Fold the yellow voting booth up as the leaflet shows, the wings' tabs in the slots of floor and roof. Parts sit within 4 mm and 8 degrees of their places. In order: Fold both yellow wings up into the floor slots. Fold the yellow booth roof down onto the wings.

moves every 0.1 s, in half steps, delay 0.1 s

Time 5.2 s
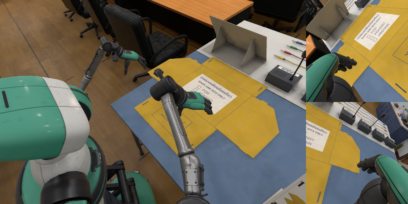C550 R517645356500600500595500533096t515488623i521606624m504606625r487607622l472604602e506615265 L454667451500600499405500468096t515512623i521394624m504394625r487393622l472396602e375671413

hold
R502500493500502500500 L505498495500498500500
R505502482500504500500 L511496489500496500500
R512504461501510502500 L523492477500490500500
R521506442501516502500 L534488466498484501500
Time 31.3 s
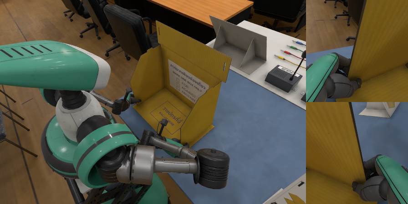C550 R510713361541571557570515430000t516551621i520565624m504566625r488565621l472571609e525641301 L453715435566571525548486413000t516447621i521433624m505432625r487433621l473413610e361673442

hold
R500500500
Ri500486496l500498500
hold
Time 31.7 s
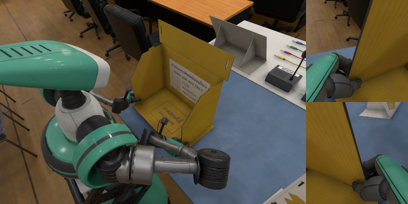C550 R511712361541571557570515430000t516551621i521565624m504565625r488565621l472568609e525640301 L453714435566571525548486413000t517447621i521433624m505432625r487433620l473413610e361673442

R500504500 L499502498
R498508501t505520489i499490497m500492497r500497499l500498500 L499508498e493506489
R498510499t502507497i500496499m500497499r500499500l501500500 L498510499e489510484
R498510499t500499500i500501500m500501500r500501500l500501500 L497510497e490508486
Rt500499500m500501500l500503500 Le494504493
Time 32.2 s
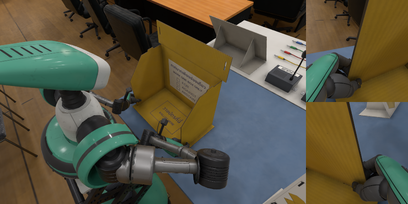C550 R510713361541571557570515430001t516550622i521565624m504566625r488566621l473567609e525641301 L453716435566571525548486413000t516447621i521433624m505432625r487433621l473413610e360674440

R502502499t500498500i500502500m500502500r500502500l500504500 L499502498
Rt500498500i500502500m500502500r500503500l500504500
R503502497t500491500i500506500m500506499r500506500l500506500
R503500497t499476502i500513501m500510500r500511500l500510500
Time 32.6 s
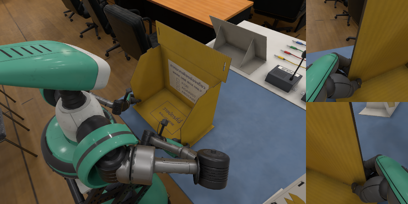C550 R511714361541571557570516430006t516547622i521568624m504568626r488568621l472572609e525641301 L453716435566571525548486413000t517447621i521433624m505432625r487433621l473413610e359675439

R501500496t499471502i500518501m500514500r500513500l500513500
R493498489t499471502i500520501m500517500r500515501l500516499
R484498480t500478501i500516500m500515500r500516500l500514498e500498500 L500502500
R469498469i500509500m500508500r500510500l500507498e501498510
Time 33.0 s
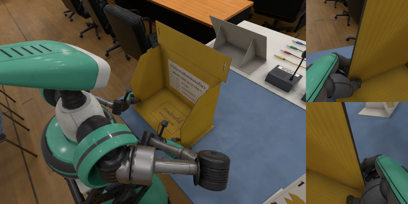C550 R510714359541571557570516430055t515517624i521589626m503585625r488584622l472589609e525641300 L453716435566571525548486413000t517447621i521433624m505432625r487433621l473413610e359675439

R456498467t500493500i500502500m501502500r500504499l500501500e501502525 Li499512497m499514494r501502500
R448496475499498498500i500498500m501497500r500498500l500498501e497512542
R442494491497498497500i500496500r500496500l500499500e493512574
R444492524495496495500t500499500i500495500e485492628
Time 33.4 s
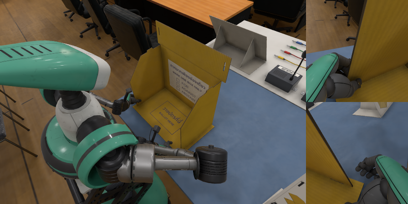C550 R500713353541571557571515431069t515507624i521593626m504589625r488590621l472591609e525641305 L453716435566571525548486413000t517447621i521432624m503432625r488433621l473413610e359675439

R452488553493492491500i500495500e469466666
R463480570489488484500e454452664
R472472572485486481500e444448636
R482466569482484480500e444442607
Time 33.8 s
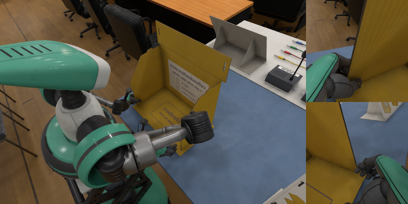C550 R492711362542571556575507435066t515506624i521588626m504588625r488588622l473587610e519637334 L453716435566571525548486413000t517447621i521433624m503433625r488433621l473413610e359675439

R491460567482480478500e448438581
R502454560481478476500e450434561
R507450554479478475500e458436545
R512450551479478475500e465442530
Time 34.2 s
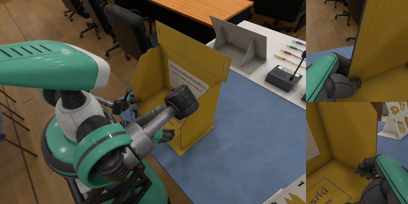C550 R490702377547571552584483448066t515506624i521587626m504588625r488588622l473586610e508624353 L453716435566571525548486413000t517447621i521433624m503433625r488433621l473413610e359675439

R513448548480478474500e470442521
R516446543480478474500
R516444541480478474500
R514442542480478474500e482446501
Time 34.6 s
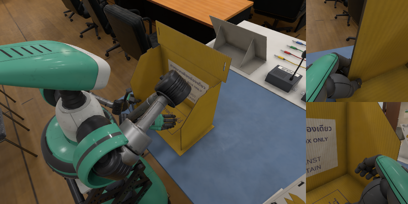C550 R493691386552570549585460466066t515506624i521587626m504588625r488588622l473586610e502611358 L453716435566571525548486413000t517447621i521433624m503433625r488433621l473413610e359675439

R514438542480478474500e484450494
R512436542480478474500e491450488 Le498500501
R509434541481478476500e495454481
R506436538481478476500e498462478
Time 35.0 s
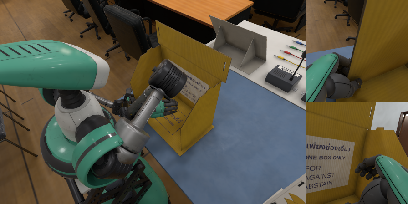C550 R496679394556567548581443485066t515506624i521587626m504588625r488588622l473586610e498600357 L453716435566571525548486413000t517447621i521433624m503433625r488433621l473413610e359674439

R508430537480478474500e506458469
R505428534480478474500e511460464
R505424532480478474500e511458458
R506414536480478474500e497442453
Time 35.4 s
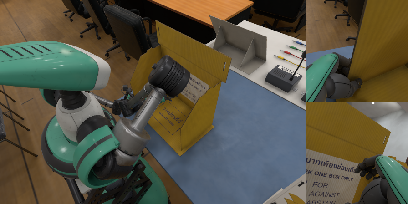C550 R497662402561563547568428509066t515506624i521587626m504588625r488588622l473586610e499591350 L453716435566571525548486413000t517447621i521433624m503433625r488433621l473413610e359675439

R508408537481478476500
R509400539484482480500
R509396541489486484500e492444432
R511392539493490489500e500460432
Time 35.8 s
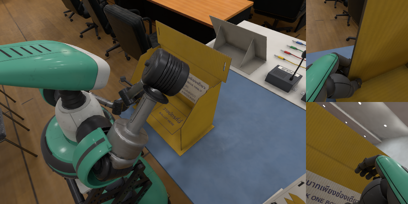C550 R499643410564560548553420528066t515506624i521587626m504588625r488588622l473586610e497577339 L453716435566571525548486413000t517447621i521433624m503433625r488433621l473413610e359675439

R512392536494492493500
R512392536496494493500e506478445 Lt506475483m501514494
R517398541496496495500e516498458
R536424556499498496500
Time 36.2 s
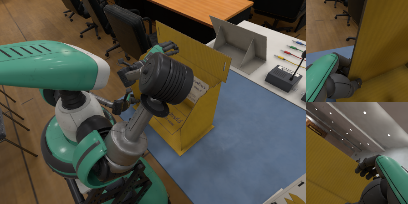C550 R501620418565558549547418534066t515506624i521587626m504588625r488588622l473586610e497570326 L453716435566571525548486413000t517447621i521433624m503433625r488433621l473413610e359675439

R556454570499498498500
R565478569
R563492557
R550500540
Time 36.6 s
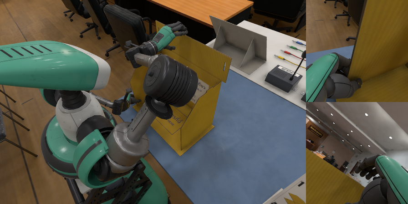C550 R512611432566558548546419535066t515506624i521587626m504588625r488588622l473586610e499572325 L453716435566571525548486413000t517447621i521433624m503433625r488433621l473413610e359675439

R532502525
R515504510
R503502503
hold
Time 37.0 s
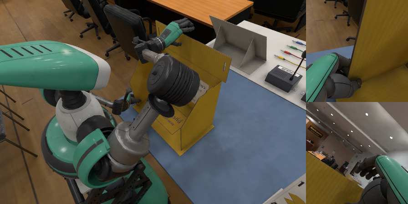C550 R518611436565558549546418535066t515506624i521587626m504588625r488588622l473586610e501574328 L453716435566571525548486413000t517447621i521433624m503433625r488433621l473413610e359675439

hold
R500512500
R500524500
R500536500
R500542500502500499500
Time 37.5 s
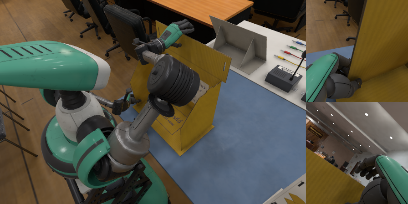C550 R518613436565558549546418535066t515506624i521587626m504588625r488588622l473586610e501575329 L453716435566571525548486413000t517447621i521433624m503433625r488433621l473413610e359675439

R498542499
R493534498
R487524491
R479520485
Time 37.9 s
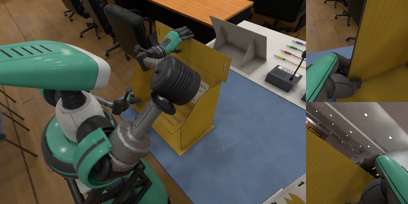C550 R517620436566556550545417534066t515506624i521587626m504588625r488588622l473592608e502577331 L453716435566571525548486413000t517447621i521433624m503433625r488433621l473413610e359675439

R469518477
R461522471l499495502
R454530467l499494502
R449538464l498492503
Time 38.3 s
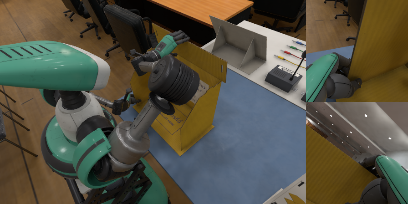C550 R511622431566556549545417534067t515506624i521589625m504588625r488588622l473595607e501576331 L453716435566571525548486413000t517447621i521433624m503433625r488433621l473413610e359675439

R449546464l499491503
R452552468i500497500l499490503
R460558474l499490503
R467562478i500499500l500490502
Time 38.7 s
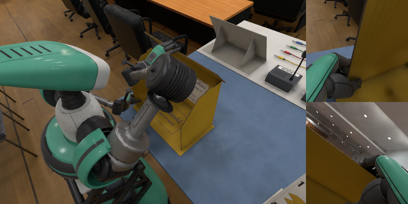C550 R502627424566556550545417534066t515506624i521588625m504588625r488588622l472594607e500576333 L453716435566570525548486413000t517447621i521433624m503433625r488433621l473413610e359675439

R477562484
R483558490i500501500l501494501
R490550494l500498500
R493544498i500499500l500501499
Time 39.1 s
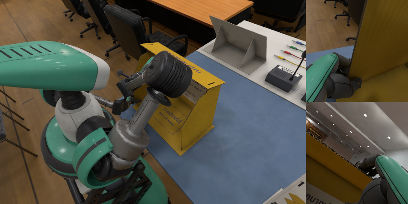C550 R495639419567556549545417533067t515506624i521588625m504588625r488588622l471584611e499580340 L453716435566570525548486413000t517447621i521433624m503433625r488433621l473413610e359675439

R496536499499498502500m499498500l500504498
R498532499i500497500l500508497
R498528501m500496500l500507497
R498524501r499499500l501505498 Lt504480488i499508498m501511495r499501500
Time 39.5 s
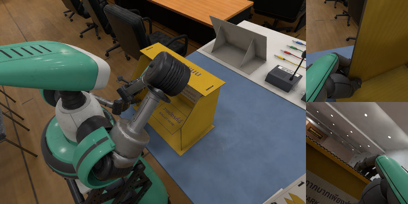C550 R494645418566556550545417534069t515506624i521590625m504590625r488588621l472584611e498583344 L453716435566571525548486413000t517447621i521433624m503433625r488433621l473413610e359675439

R500522500i500495501m500495500l500504499 L500500500t501493497i500503500m500504499r500501500
R500522500i500494501m500494500 Lt500501500i500499500m500499500r500499500e493504491
Ri500492501m500492500 Lt500501500i500499500m500499500r501499500l500499500
Ri500490501m500490500r500496500 Lt500502500i500498500m500498500r500498500l500498499
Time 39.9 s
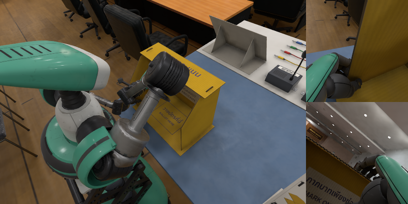C550 R493648418566555550544417533071t515506624i521592625m504593625r487591621l473588610e498585346 L453716435566571525548486413001t516448621i522432624m503432625r488432621l473413610e359675438

R503506503i500489501m501489500 Lt500502500i500498500m500498500r500497500l500497499
R502498501i500488501m501488500r501495500 Lt500509501i500494501m500495500r500494500l500494498
R502488501i500488500m501488499r501495501 Lt499524503i500487501m500489500r500489500l500490496
R501480502t500495500i501494500m500494500r501501501l500504498 L501498502t499532503i500482501m500485500r500486501l499487494
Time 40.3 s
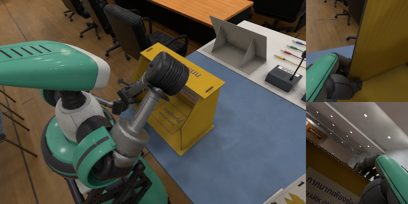C550 R493647418566556550545417533068t515506624i521590626m504590626r487588621l472590609e498584346 L453716435566571524548485413008t517451621i522428625m503429625r488429621l472409609e359676438

R498470501t500490500i501504501m500504500r500511500l500508497 Lt499532502i500480500m500483500r500484501
R498464499t500485500i500513502m500516501r500516500l500511495 Lt499527501i499481500m500483500r499481500
R499468498t500486499i500520499m500521500r500516499l500509496 Lt499523500i499486500m501482500r500484499
R502476499i500515497r500511500l500507496 Lt500520500m501484500r500486499
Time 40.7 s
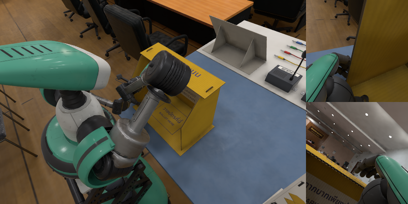C550 R493642418565557550545418534079t515497625i522591627m504590626r488596622l472595607e498581342 L453716435566571524548485413065t515487625i521405626m503409626r488410622l471397603e359676438

R502488501t500496499m500508499l499507496 Lt500518498i500495499r500492500
R501496502r500502500 Lr500494500
Lr500496500
Rm500501500
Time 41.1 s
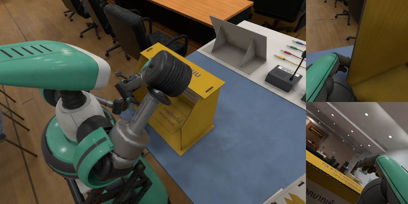C550 R494639418565557550546418534096t515488623i522605624m504606625r488607622l473601604e498579340 L453716435566571524548485413096t515510624i521396625m504394626r488396622l471396603e359676438

B499500500
B491500500
B477500500
B462500500
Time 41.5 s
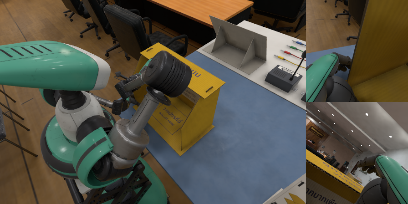C550 R493639417565558549546418535096t515488623i522606624m504606625r488607622l472602604e497579339 L452716434566571524548485413096t515512623i521395624m504394626r488393622l471396603e358676437

R487492489 B451500500
B446500500
B448500501
B457500501
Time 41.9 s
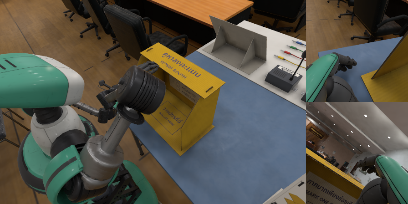C550 R474638404566557550545418534096t515488623i522606624m504606625r488607622l472602604e482579328 L434715421566571524548485413096t515512623i521395624m504394626r488393622l471396603e342676426

B470500500
B486500500
hold
hold
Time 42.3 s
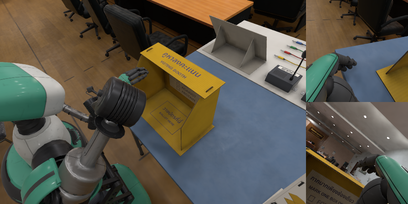C550 R465638398566557550545418534096t515488623i522606624m504606625r488607622l472602604e471579320 L425715415567571525548485413096t515512623i521395624m504394626r488393622l471396603e331676418

hold
hold
hold
hold
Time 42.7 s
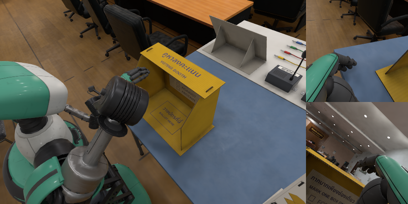C550 R467639399565557550545418534096t515488623i522606624m504606625r488607622l472602604e471579320 L426716415566571524548485413096t515512623i521395624m504394626r488393622l471396603e332676418

hold
hold
hold
hold
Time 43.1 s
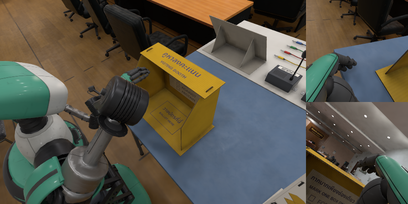C550 R467639399565557550546418535096t515488623i522606624m504606625r488607622l472602604e471579320 L426716415566571524548485413096t515512623i521395624m504394626r488393622l471396603e332676418

hold
hold
hold
hold
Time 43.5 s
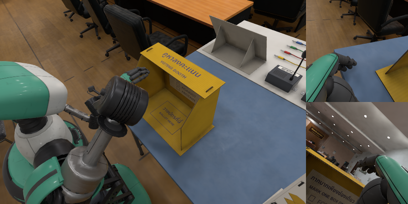C550 R466639398565557550545418534096t515488623i522606624m504606625r488607622l472602604e471579320 L426716415566571524548485413096t515512623i521395624m504394626r488393622l471396603e332676418

hold
hold
hold
hold
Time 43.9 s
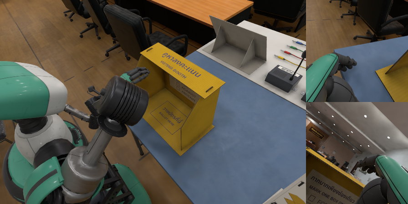C550 R466639398565557550545418534096t515488623i522606624m504606625r488607622l472602604e471579320 L426716415566571524548485413096t515512623i521395624m504394626r488393622l471396603e332676418

done
